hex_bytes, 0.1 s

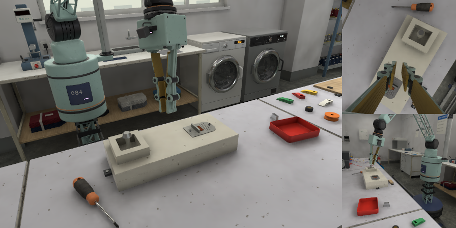R -24 280 621, 3 98 -22, -71 17 68, 18. Camera 461, -2 45 89, 100 5 0

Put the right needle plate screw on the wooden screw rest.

76E7E583E7A07C58CBE5E
